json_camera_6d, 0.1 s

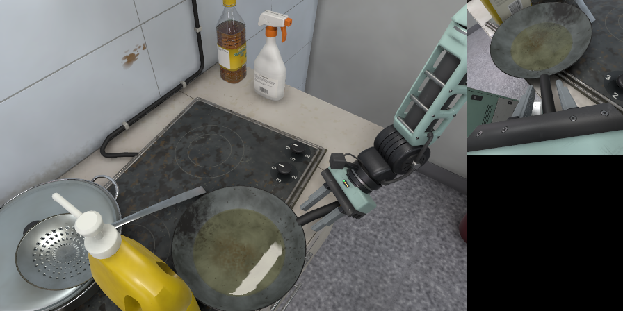R 169 130 711, -65 64 41, -32 -72 62, 42. Camera 686, -5 -64 -77
{"arm": {"position": [0.169, 0.130, 0.711], "rotation": [-0.692, -0.268, -0.670, -0.318, -0.720, 0.617], "gripper": 0.042}}

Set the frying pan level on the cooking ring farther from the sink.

{"arm": {"position": [0.169, 0.131, 0.712], "rotation": [-0.693, -0.267, -0.670, -0.317, -0.721, 0.616], "gripper": 0.042}}
